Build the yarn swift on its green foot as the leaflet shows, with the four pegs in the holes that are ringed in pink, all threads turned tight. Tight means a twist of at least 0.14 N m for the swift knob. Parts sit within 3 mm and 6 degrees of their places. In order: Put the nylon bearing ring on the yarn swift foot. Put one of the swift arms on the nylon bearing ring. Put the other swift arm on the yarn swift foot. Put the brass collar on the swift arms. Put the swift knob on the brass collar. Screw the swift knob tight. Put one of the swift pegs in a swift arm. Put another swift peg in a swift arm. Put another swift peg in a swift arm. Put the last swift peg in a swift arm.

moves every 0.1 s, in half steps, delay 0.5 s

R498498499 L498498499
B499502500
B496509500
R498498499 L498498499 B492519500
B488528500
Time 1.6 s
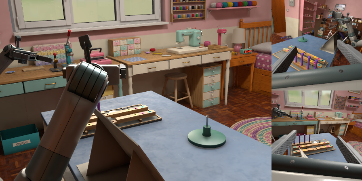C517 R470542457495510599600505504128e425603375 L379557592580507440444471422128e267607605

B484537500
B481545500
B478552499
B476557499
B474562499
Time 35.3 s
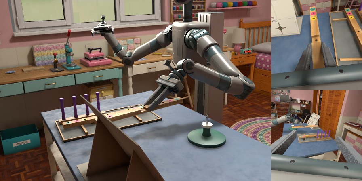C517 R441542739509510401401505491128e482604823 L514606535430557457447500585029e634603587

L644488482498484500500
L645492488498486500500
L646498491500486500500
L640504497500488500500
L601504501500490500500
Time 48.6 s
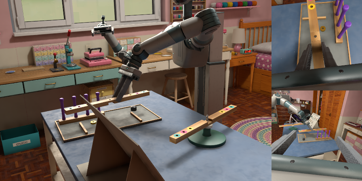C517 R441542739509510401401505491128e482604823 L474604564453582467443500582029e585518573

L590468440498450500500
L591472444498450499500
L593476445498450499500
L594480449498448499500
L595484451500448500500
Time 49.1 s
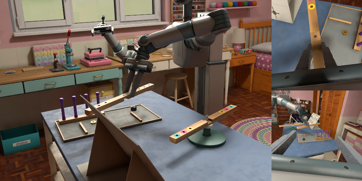C517 R441542739509510401401505491128e482604823 L491596550467582453418499557029e595520571

L595488453498448500500
L598492456498450500500
L599496460498450499500
L602498464498450499500
L603500465500448498500
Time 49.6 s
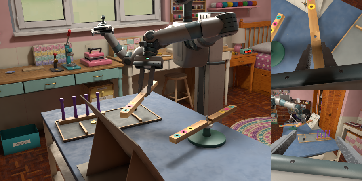C517 R441542739509510401401505491128e482604823 L509592539485582445403500525029e603523570

L603504467498448499500
L604508469498448499500e525518500
L605514473498450499500e525476508
L608516477498450499500e526448514
L610520480498448499500
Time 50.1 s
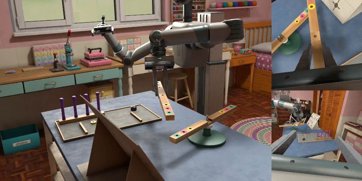C517 R441542739509510401401505491128e482604823 L528592531505582443400500491029e610531569

L611526484500448500500
L610536486500450500500
L604540488500454500500
L575530495500466498500
L541514498
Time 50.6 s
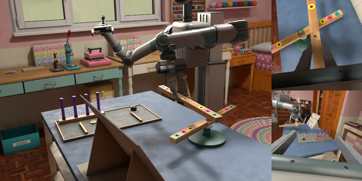C517 R441542739509510401401505491128e482604823 L549595525525582448410500456029e616528571

hold
hold
hold
hold
L492498485
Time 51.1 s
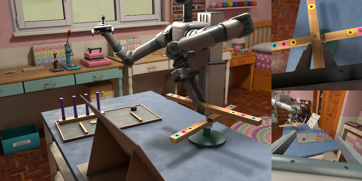C517 R441542739509510401401505491128e482604823 L567602522539582458426500432029e620524573

L484500471498500499500
L481502468
L487504474
L492504485
L496504493
L500510498
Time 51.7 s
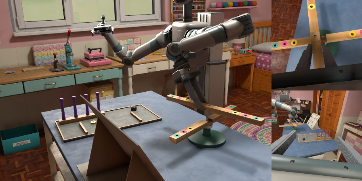C517 R441542739509510401401505491128e482603823 L566602520539582458427500432029e619527572

L502514500
L502520501
L503520503
L503514503
hold
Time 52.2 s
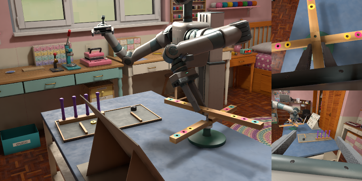C517 R441542739509510401401505491128e482603823 L563604516540582458427500432029e617532570

hold
hold
L501506504
L500516502
L503516503
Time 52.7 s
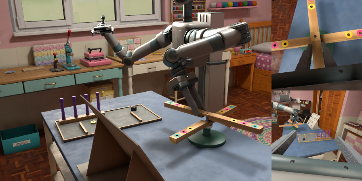C517 R441542739509510401401505491128e482604823 L563608516540582458427500432029e616534570

L502508501
hold
hold
hold
L503504503
L502512501
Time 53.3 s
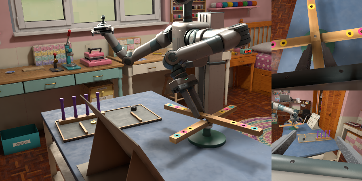C517 R441542739509510401401506491128e482604823 L563611516540581458427500432029e616535569

L502514501
hold
L501502504
hold
hold
L501500506
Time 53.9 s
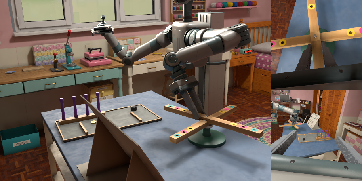C517 R441542739509510401401505491128e482604823 L563613516540581458427500432029e616536569

L502498508
hold
hold
hold
L501498504
L500500502
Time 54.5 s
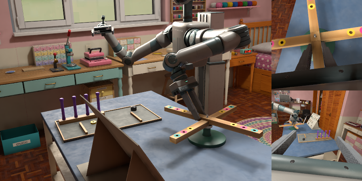C517 R441542739509510401401505491128e482604823 L563613516540581457427500432029e616536569

hold
hold
hold
hold
L503502503
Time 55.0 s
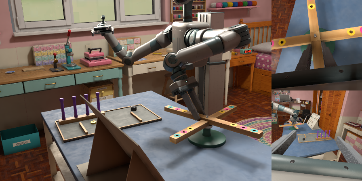C517 R441542739509510401401505491128e482603823 L563613516540581457427500432029e616536569

L503508503
hold
L500504502500500500519
hold
hold
L502498501
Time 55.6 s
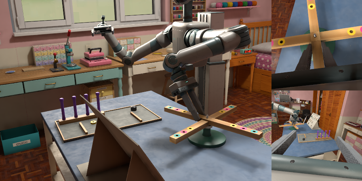C517 R441542739509510401401505491128e482604823 L563614516540582458427500432029e616537569

hold
hold
hold
L495470512
L484446519498504500500
L464428522498514500500
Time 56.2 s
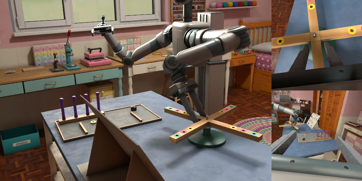C517 R441542739509510401401505491128e482604823 L563615516540582458427500432048e615538569

L451428517498526499492
L438442510495536497500e491516496
L431456505495544497500e485498498
L428468502493548498500e485486500
L426474502495550497500e484482500
L427480504493550498500e485490500
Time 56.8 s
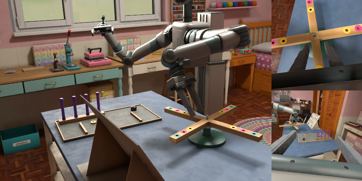C517 R441542739509510401401505491128e482603823 L558606519537581455423500437041e615537569

L425484507493550498500
L425486507494552500500
L426488509494552500500
L426490511494550501500
L427492513494550501500
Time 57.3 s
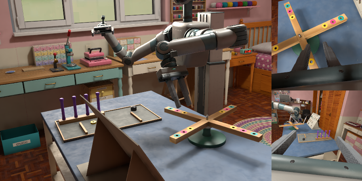C517 R441542739509510401401505491128e482604823 L543599519522579442406500465040e613535569

L425494515494550501500
L425494515492552502500
L426496517492552502500
L426498519493550504500
L427500521495550503500e504508499
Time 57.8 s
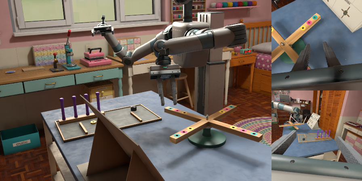C517 R441542739509510401401505491128e482604823 L528598521501576435400500499040e612535569

L427502523495550503500
L428504525495550503500
L428506527495550503500
L429508529495552505500
L429508529493552506500e501520498
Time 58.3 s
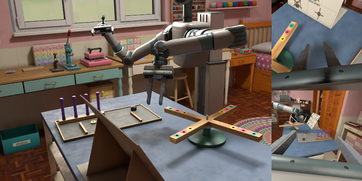C517 R441542739509510401401505491128e482603823 L512598524477573435406500534040e613536569

L431510530495550505500e497526497
L430512532495550505500e497552495
L434514533496550507500e495548495
L437516535496550507500e485504498
L437514535496548507500e469460500
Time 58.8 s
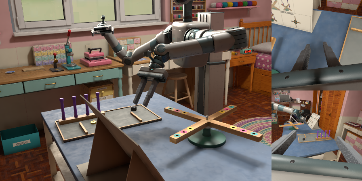C517 R441542739509510401401505491128e482603823 L497600528454570446424500565040e613539568

L436516539498550507500
L437520543498550507500
L441522542500548506500e431432505
L446520539500544506500e433458503
L449518534500540506500e448498499
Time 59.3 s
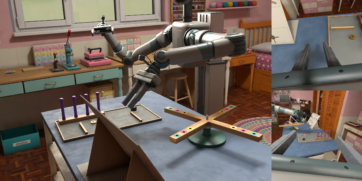C517 R441542739509510401401505491128e482604823 L483603534435566463451501587040e611543568

L452516531500536506500
L457518532498534507500
L461520533500536506500
L461520535500536506500e460546496
L463522534500536506500e452538498
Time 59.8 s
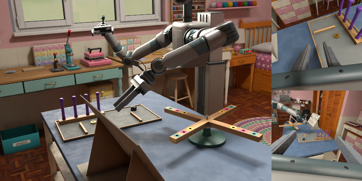C517 R441542739509510401401505491128e482603823 L471608542424564486482500598040e599533568

L462522537500534506500e441514503
L464524538499534504500e427498506
L466524536501532504500e418486511
L467526533501530504500e407478516
L469528531501528504500e398472522
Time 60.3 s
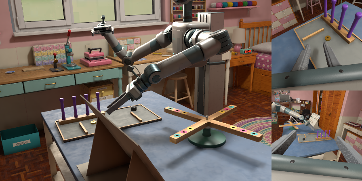C517 R441542739509510401401505491128e482604823 L462613548421561505506500600040e592542567

L472522526500524506500e395468527
L480510518499516504500e423476522
L489500507499508504500e454488514
hold
hold
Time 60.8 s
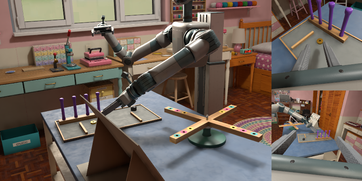C517 R441542739509510401401505491128e482603823 L455620555423559523528499596040e577540569

hold
L492504508e469494510
L485512512e449486519
L477516516e425478530
L475520517500500498500e398470545
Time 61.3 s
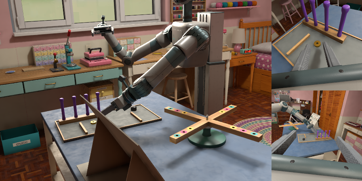C517 R441542739509510401401505491128e482603823 L452621556423557529535500594040e568537571

L476512510498500500500e390468553
L483504504e412476545
hold
hold
hold
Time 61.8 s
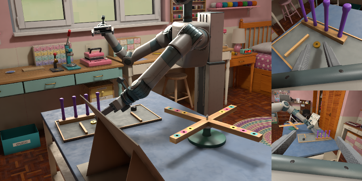C517 R441542739509510401401505491128e482604823 L449624558423557529535500594040e558534575

hold
hold
hold
L500496502
hold
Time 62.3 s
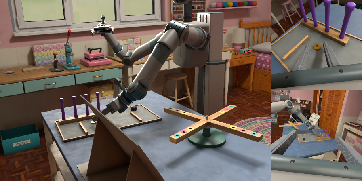C517 R441542739509510401401505491128e482604823 L447625559423557529535501594040e548530581

R502504501
R502512501e500512498 Le497506503
R502522501e500524498 L502496501e499508504
R501530504e497534497 Le501512506
R501538504e497540497 Le502512508
R501544504e497546497 Le502514508
R502548501e500550498 Le502516510
R502550501e498552499 Le502518510
R502548501e498550499 Le501518510
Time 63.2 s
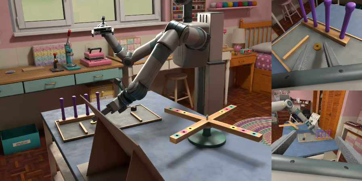C517 R441545739509510401401505491128e482607823 L447625559423557528535501594040e549531581

R503544503e498546499 Le501518510
R501538504e500540498 Le500516508
R503532503e500534498 Le498516509
R502524501e499526496 L500498502
R502514501
